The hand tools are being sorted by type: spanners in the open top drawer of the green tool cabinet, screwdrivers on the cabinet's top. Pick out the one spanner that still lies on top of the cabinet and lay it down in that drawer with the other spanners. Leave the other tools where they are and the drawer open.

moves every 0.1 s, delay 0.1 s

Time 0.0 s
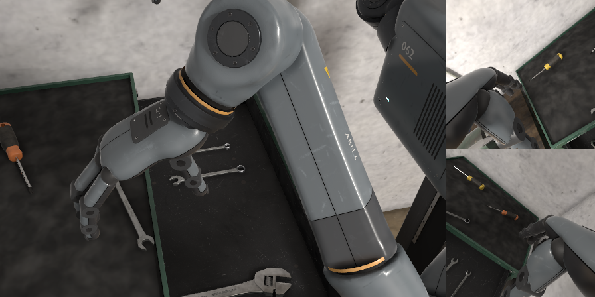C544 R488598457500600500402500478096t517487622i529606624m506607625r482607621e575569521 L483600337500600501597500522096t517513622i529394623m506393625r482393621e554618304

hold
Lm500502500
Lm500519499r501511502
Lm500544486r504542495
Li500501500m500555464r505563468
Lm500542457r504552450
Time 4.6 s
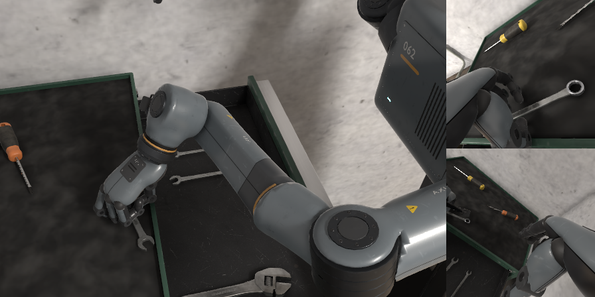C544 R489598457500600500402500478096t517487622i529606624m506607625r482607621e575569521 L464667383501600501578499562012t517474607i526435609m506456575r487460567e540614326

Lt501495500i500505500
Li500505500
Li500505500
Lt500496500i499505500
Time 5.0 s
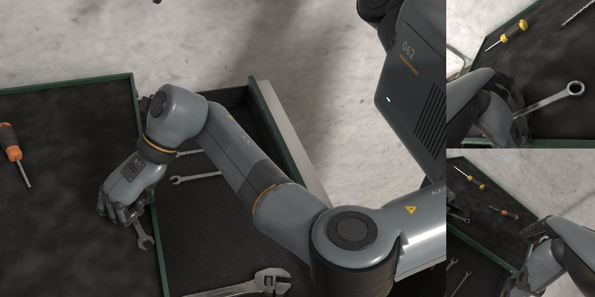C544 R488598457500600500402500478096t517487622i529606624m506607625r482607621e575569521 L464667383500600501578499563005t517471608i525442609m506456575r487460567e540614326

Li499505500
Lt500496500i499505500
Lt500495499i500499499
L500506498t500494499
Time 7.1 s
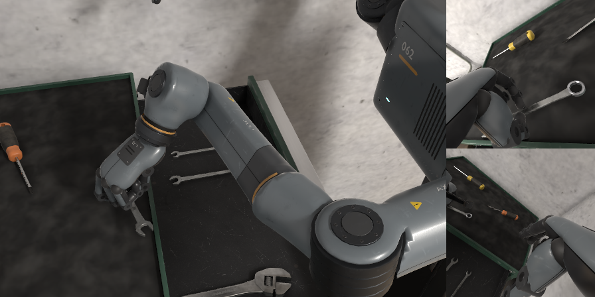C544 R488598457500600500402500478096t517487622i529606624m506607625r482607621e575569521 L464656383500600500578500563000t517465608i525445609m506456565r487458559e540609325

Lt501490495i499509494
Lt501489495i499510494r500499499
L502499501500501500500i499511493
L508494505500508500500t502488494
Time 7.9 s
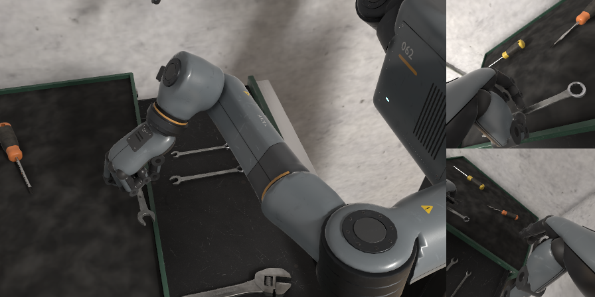C544 R488598457501600500402501478096t517487622i529606624m506607625r482607621e575569521 L469652386500600500588500547000t517465608i525445609m506455563r486457556e542607321

L521497514500519499500e508496486
L520499514500519500500
L520499514500520500500
L521500513500520499500
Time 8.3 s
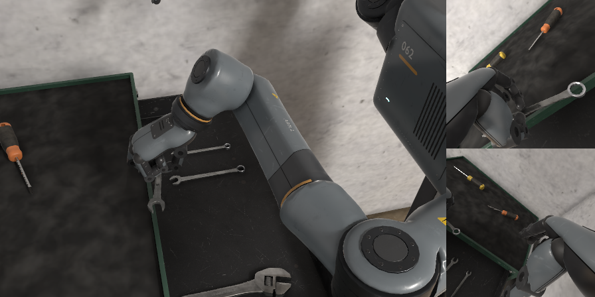C544 R488598457501600500402501478096t517487622i529606624m506607625r482607621e575569521 L478650392500600500598500520000t517465608i525445609m506455563r486457556e545606315

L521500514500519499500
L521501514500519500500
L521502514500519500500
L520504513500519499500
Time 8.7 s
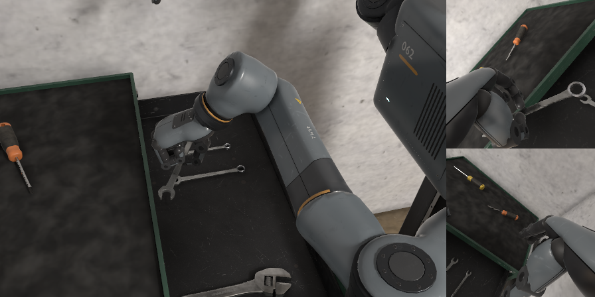C544 R488598457500600500402500478096t517487622i529606624m506607625r482607621e575569521 L487650398500600499600500491000t517465608i525445609m506455563r486457556e547607311

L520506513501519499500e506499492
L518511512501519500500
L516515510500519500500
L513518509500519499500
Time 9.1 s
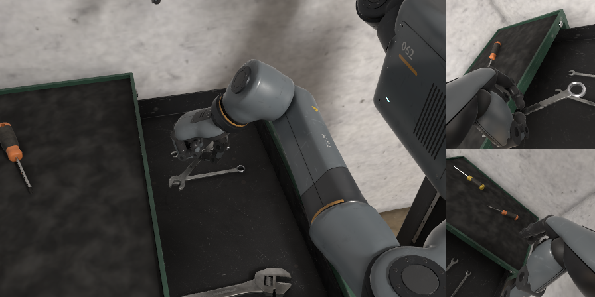C544 R488598457500600500402500478096t517487622i529606624m506607625r482607621e575569521 L496653403500600500593500463000t517465608i525445609m506455563r486457556e550607308

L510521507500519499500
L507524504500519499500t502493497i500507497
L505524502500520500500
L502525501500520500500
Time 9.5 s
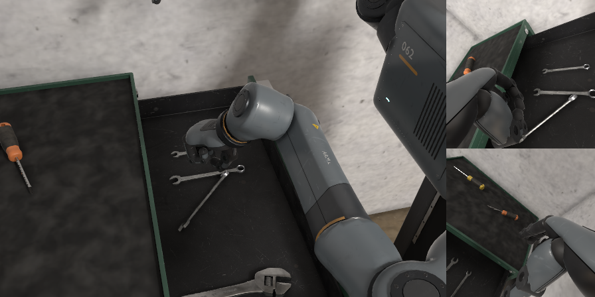C544 R488598457500600500402500478096t517487622i529606624m506607625r482607621e575569521 L500662406500600499579499438000t517459605i524450606m506455563r486457556e552611306

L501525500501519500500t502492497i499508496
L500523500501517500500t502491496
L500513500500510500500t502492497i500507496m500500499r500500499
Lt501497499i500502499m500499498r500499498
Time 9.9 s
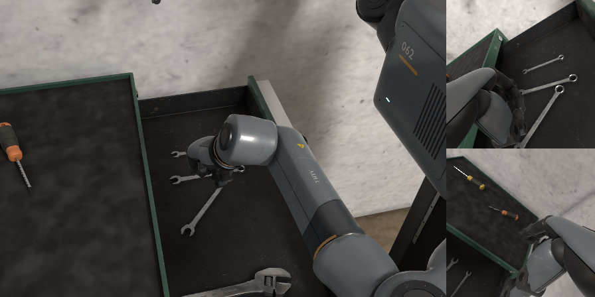C544 R488598457500600500402500478096t517487622i529606624m506607625r482607621e575569521 L501673407500600500557500418000t517459606i524450607m506455563r486457556e553614305

Lt501501500i500499500m500500499r500500499
L500500500m500500502r500501501
L498505500500494500500t500504501i500496501m500501504r500502503
L496511500500487500500t500509501i501489501m500500507r500502507
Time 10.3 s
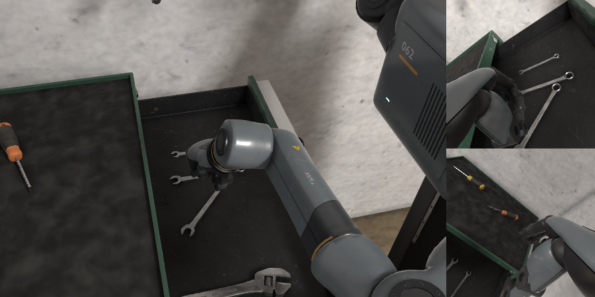C544 R488598457500600500402500478096t517487622i529606624m506607625r482607621e575569521 L501673407500600500556500417000t517461607i524449608m506455562r486457555e552614305

L495514500500483500500t500513501i501484501m500500508r500501507
L494513501500482501500t500512501r500500507
L495513501500482501500t500507500m500500505r500501505
L496514501500483500500m500501504
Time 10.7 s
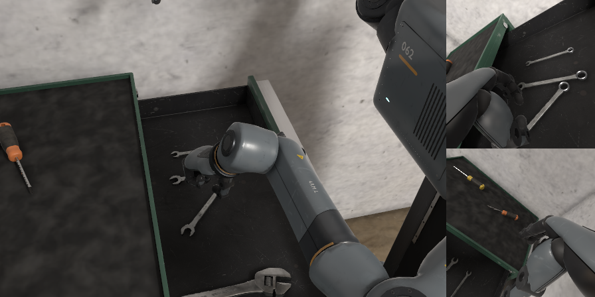C544 R488598457500600500402500478096t517487622i529606624m506607625r482607621e575569521 L498679407500600500575500434013t517474608i526434609m506455571r487459564e553623308

L497515500500483500500r500501502
L497514500500483501500
L498514500500483501500
L499515500500484500500
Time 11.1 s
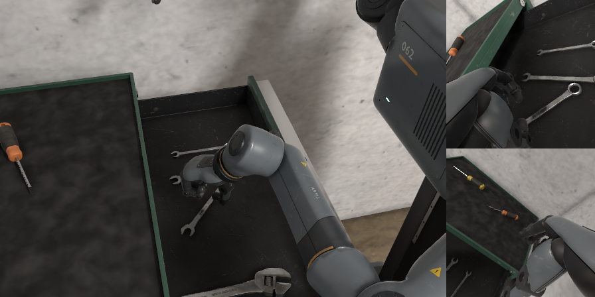C544 R488598457500600500402501478096t517487622i529606624m506607625r482607621e575569521 L497685407500600500588500453014t517475607i526432609m506456575r487460567e553629311

L500518500500489500500
L501519500e502509504
L501518500e502506502
L500513500e501505502
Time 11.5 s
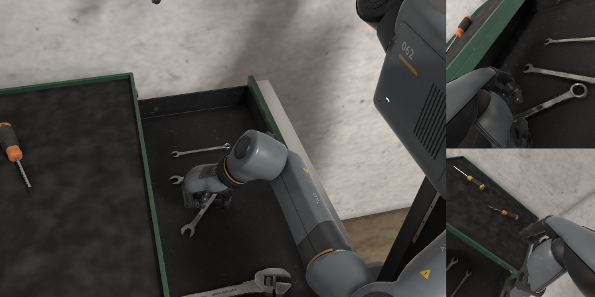C544 R488598457500600500402500478096t517487622i529606624m506607625r482607621e575569521 L497692407500600500595500468014t517475607i526432609m506456575r487460567e553635314

L500508500e501503501
Lt501499500
Li500500501
hold
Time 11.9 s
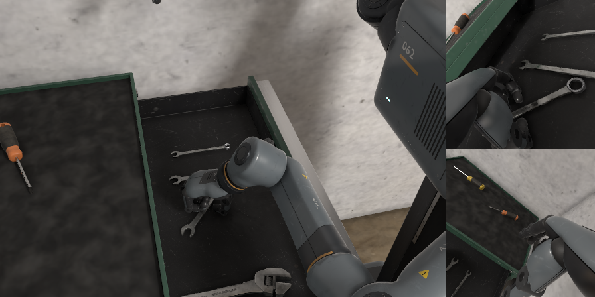C544 R488598457500600500402500478096t517487622i529606624m506607625r482607621e575569521 L497695407500600500594500467014t517475607i526433608m506456575r487460567e554636315

Lt500498501i500501501
L501505499t500496501i500504501
L501506499
L500507499i500504500
L500507499t500497500i499504500
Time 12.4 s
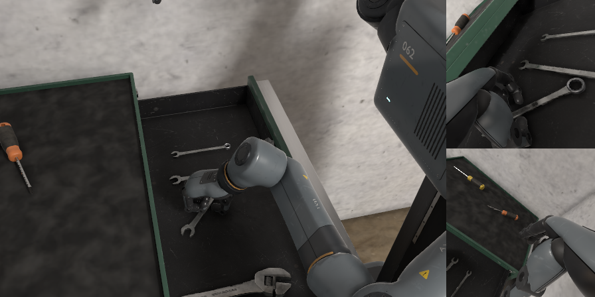C544 R488598457500600500402500478096t517487622i529606624m506607625r482607621e575569521 L497695407499600500594501467010t517472607i526436608m506456575r487460567e554636315

Li499504501
Li499504501
Lt500498501i499504501
Lt500498501i499504501
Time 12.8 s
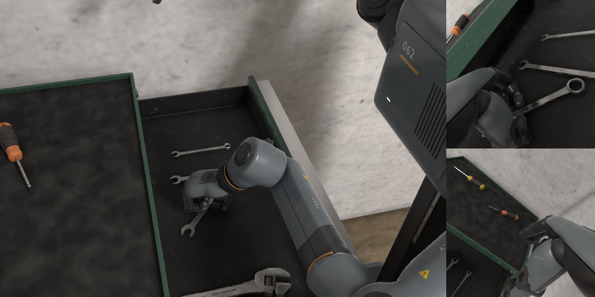C544 R488598457500600500402500478096t517487622i529606624m506607625r482607621e575569521 L497695408499600500594501467005t517470607i525440608m506456575r487460567e554636315

Lt500497501i499504501
Lt500497501i499504501
Lt500497501i499504501
Lt501500500i500501500
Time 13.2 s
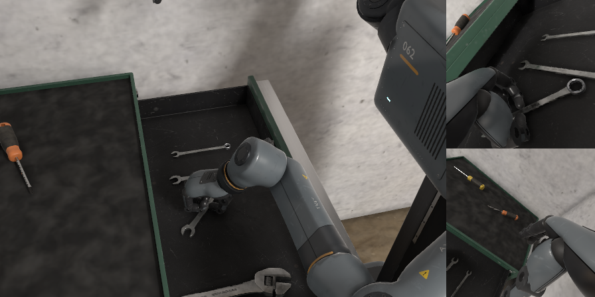C544 R488598457500600500402500478096t517487622i529606624m506607625r482607621e575569521 L497695408499600500594501467000t517467607i525445609m506456575r487460567e554636315

Lt501496498i500504497m500500498r500500498
Lt501492496i499507495m500500497r500500497
Lt501490496i499509495
Lm500500497r500500497
Lm500500497r500500497
Lm500500497r500500497
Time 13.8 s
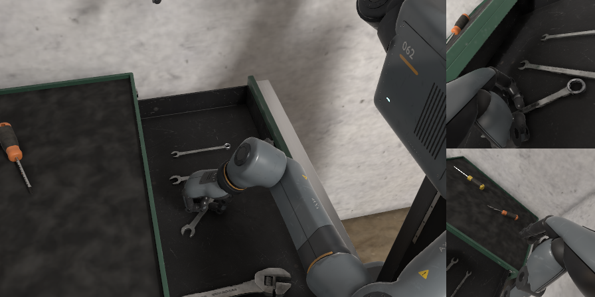C544 R488598457500600500402500478096t517487622i529606624m506607625r482607621e575569521 L497695408499600500594501467000t517467606i525445607m506456572r487460564e554636315

hold
L501502498m500500497r500500497
L501498498
L501492499
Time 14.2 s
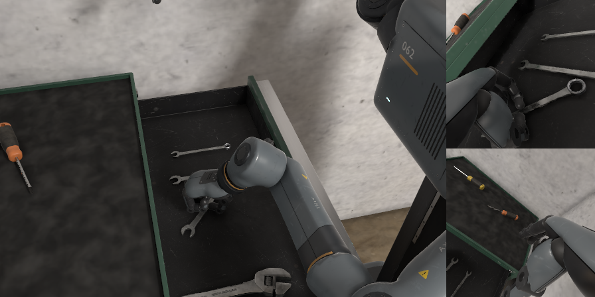C544 R488598457500600500402500478096t517487622i529606624m506607625r482607621e575569521 L497695407500600500595500467000t517466606i525445608m506456568r487460560e554636315

L500486500500500500500t502489496i499511494m500500497r500499498
L500482500
L501482500
L500488500m500499499r500499499
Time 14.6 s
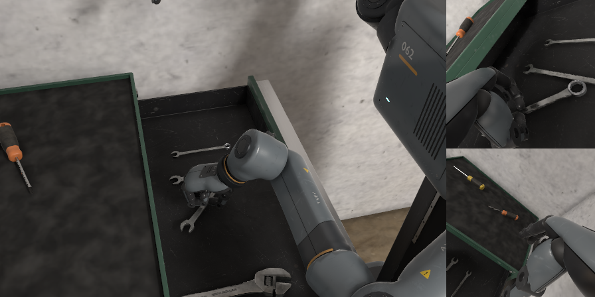C544 R488598457500600500402501478096t517487622i529606624m506607625r482607621e575569521 L497689407500600500595500467000t517466607i525445609m506456564r487459557e553634314

hold
hold
hold
L502498500500507500500
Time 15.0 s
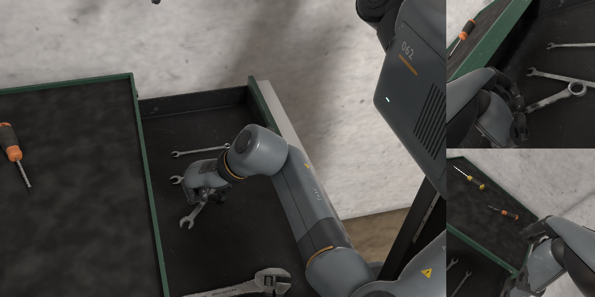C544 R488598457500600500402501478096t517487622i529606624m506607625r482607621e575569521 L497688407500600500595500467000t517466607i525445609m506455564r487458557e553633314

L503497501500514500500
L503498500500517500500e500486491
L503498500500518500500
L503499500500518499500
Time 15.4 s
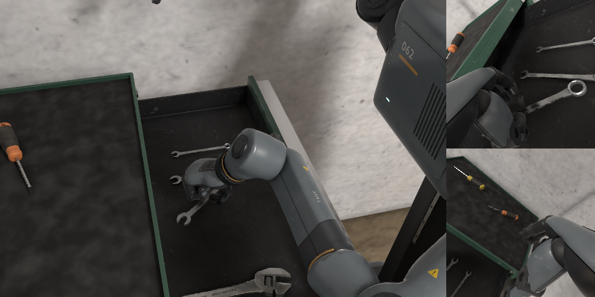C544 R488598457500600500402500478096t517487622i529606624m506607625r482607621e575569521 L498687407500600499586500449000t517466607i525445609m506455564r487458557e553630311

L503499500500517499500
L503499500501517500500
L503499500501517500500
L504501500500518499500
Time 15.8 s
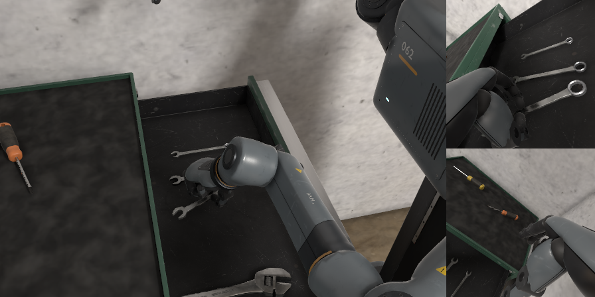C544 R488598457500600500402500478096t517487622i529606624m506607625r482607621e575569521 L499687407500600500570500429000t517466607i525445609m506455564r487458557e553625308

L503502500499518499500
L502503500500517500500e494481501
L501504500500516500500
L501509500500513500500
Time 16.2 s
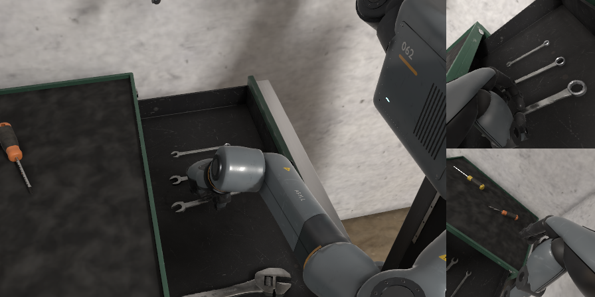C544 R488598457500600500402501478096t517487622i529606624m506607625r482607621e575569521 L500688407500600500549500413000t517466607i525445609m506455564r487458557e551618308

L502515500500508499500
L502517500
L501515500500501500500
L501509500
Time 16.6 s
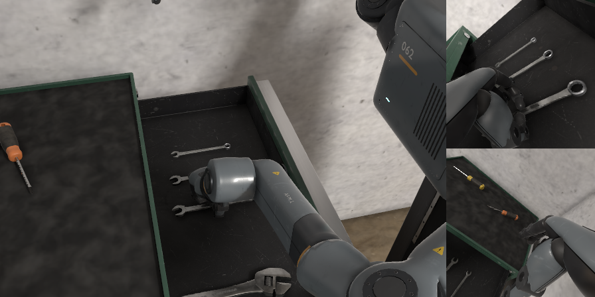C544 R488598457500600500402500478096t517487622i529606624m506607625r482607621e575569521 L501694407500600500540499408000t517466607i525445609m506455564r487458557e550617310

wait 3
Lt502492497i499509495r500499500
L501500500t501497499i500503498
Lt500501500i500499500r500501500
L500497500t500502500r500501500
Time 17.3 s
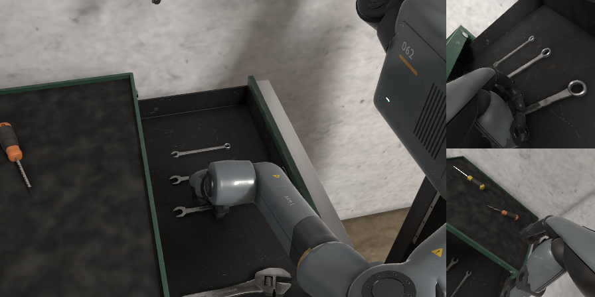C544 R488598457500600500402500478096t517487622i529606624m506607625r482607621e575569521 L501695408500600500540500408000t517466607i525445609m506455564r486457557e550618310

L500487500t500502500i500498500
L500474500t500503500i500497500
L501461500t500507500i501490500m500501505r500501504
L500451500t500512500i501486500m500500506r500501505
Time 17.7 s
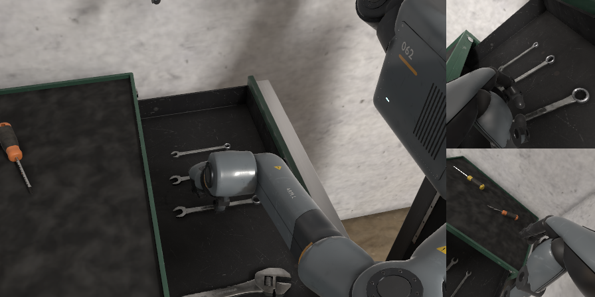C544 R488598457500600500402501478096t517487622i529606624m506607625r482607621e575569521 L501687407500600500540500408004t517469607i525442609m506455564r487458557e550615309

L500446500t501515501i502483500m500500506r500500507
L500445500t501514507i502482505m500500506r500500506e503468495
L501445500t500516514i501482513m500501505e503467497
L501447501t499518514i501482515r500501503
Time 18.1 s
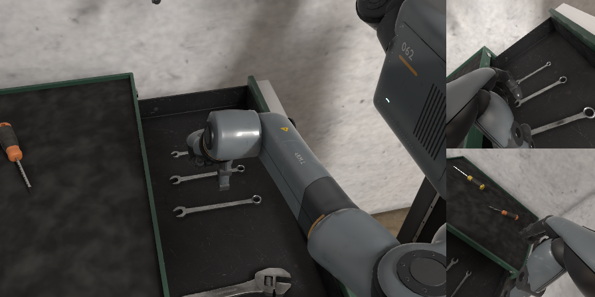C544 R488598457501600500402501478096t517487622i529606624m506607625r482607621e575570521 L501661407500600500540500408034t517488615i527418615m506456573r487459565e551600306

L500455501t500519509i501487510m500500502
L500465500t500517502i501485503
L500480500i501489499
Lt500507498
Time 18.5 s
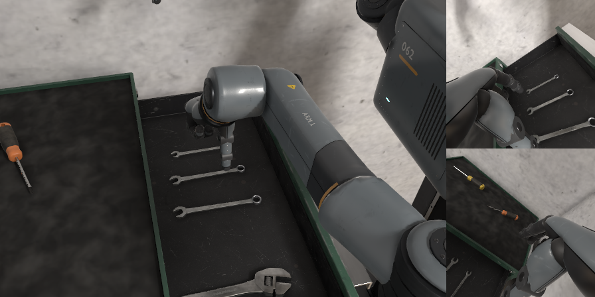C544 R488598457500600500402500478096t517487622i529606624m506607625r482607621e575569521 L501647408500600500540500408064t517508623i528400625m506456575r487460567e552593306

Li500497499
hold
hold
hold
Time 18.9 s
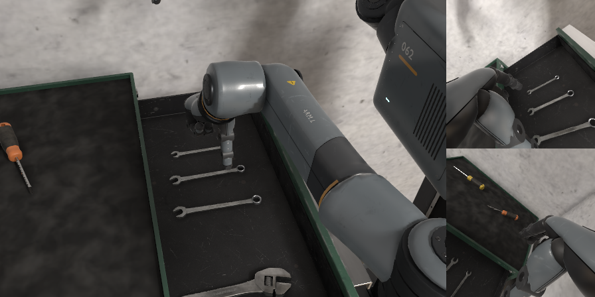C544 R488598457500600500402500478096t517487622i529606624m506607625r482607621e575569521 L501646408500600499540500408071t516513622i529395624m506456575r487460567e552593306

hold
hold
hold
hold
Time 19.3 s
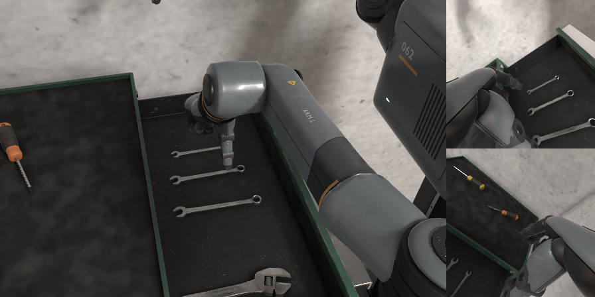C544 R488598457500600500402500478096t517487622i529606624m506607625r482607621e575569521 L501646408500600499540499408071t516513622i529395624m506456575r487460567e552593306

hold
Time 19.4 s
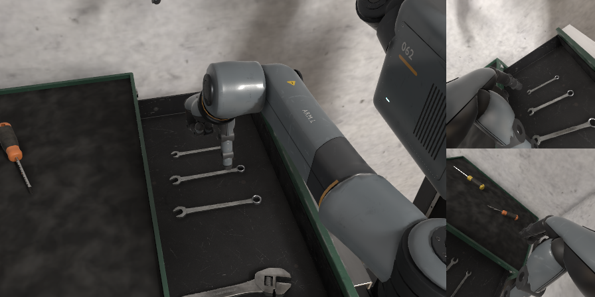C544 R488598457500600500402500478096t517487622i529606624m506607625r482607621e575569521 L501646408500600499540499408071t516513622i529395624m506456575r487460567e552593306

hold
hold
hold
hold
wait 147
done
